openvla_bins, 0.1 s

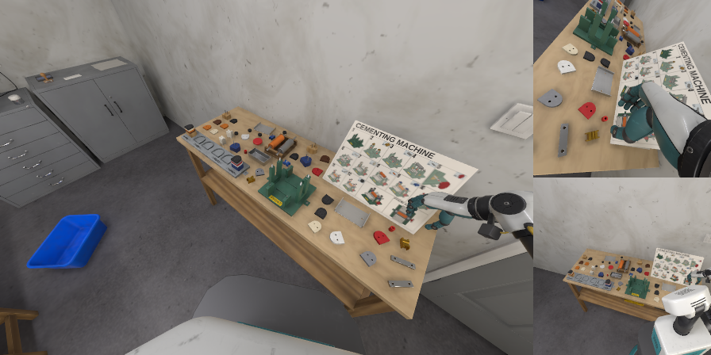R 499 135 579, 1 65 76, -53 -64 56, 42, tips 15 18 124, 21 75 125, 4 75 125, -12 75 122, -27 78 109. Base. Camera 687, -1 -65 -76

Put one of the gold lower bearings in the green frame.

132 135 132 128 119 118 86 127 117 130 128 133 130 128 129 129 128 128 128 128 128 128 128 128 128
